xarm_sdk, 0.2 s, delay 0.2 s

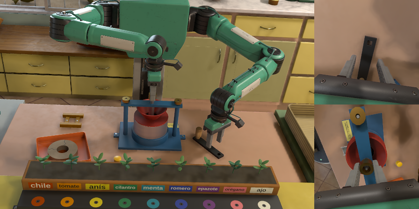R 571 -5 992, 1 1 -100, 100 2 1, 30. L 648 253 828, -1 0 -100, 61 -79 0, 50. Base. Camera 1823 -74 1791, -83 6 -56, 3 100 6
right.set_servo_cartesian([570.5, -5.1, 991.5, 179.6, -0.3, 90.9])
right.set_gripper_position(231)
left.set_servo_cartesian([648.3, 252.8, 828.2, -179.8, 0.4, 37.5])
left.set_gripper_position(386)
base.move(0.0, 0.0, 0.0)

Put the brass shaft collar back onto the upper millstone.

right.set_servo_cartesian([569.9, -5.7, 981.3, 179.6, -0.3, 90.9])
right.set_gripper_position(157)
left.set_servo_cartesian([648.3, 252.7, 828.2, -179.8, 0.3, 37.5])
